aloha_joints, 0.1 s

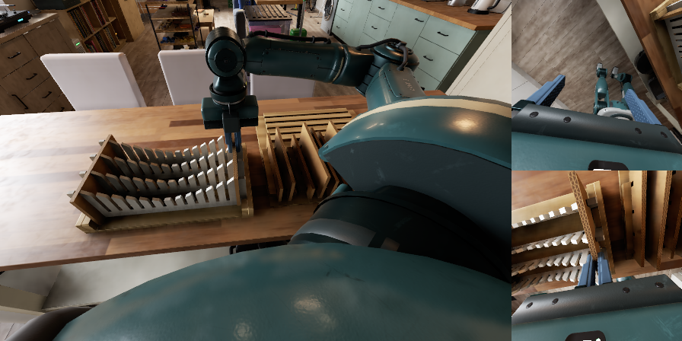R joints 81 68 -74 122 90 -98 93, 378 -282 139, 1 0 -100, -63 -77 -1, 7. L joints 125 63 -91 123 121 -106 65, 318 243 295, 0 0 -100, 0 -100 0, 110. Torso joints 460. Base. Head -46 49. Camera 84 -56 470, 46 -47 -75, -72 -70 0
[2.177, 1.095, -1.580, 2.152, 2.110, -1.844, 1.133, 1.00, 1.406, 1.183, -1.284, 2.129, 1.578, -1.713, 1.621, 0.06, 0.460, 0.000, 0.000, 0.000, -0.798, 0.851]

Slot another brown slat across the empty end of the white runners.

[2.178, 1.094, -1.579, 2.152, 2.111, -1.844, 1.134, 1.00, 1.376, 1.187, -1.299, 2.133, 1.546, -1.686, 1.618, 0.00, 0.460, 0.000, 0.000, 0.000, -0.797, 0.851]
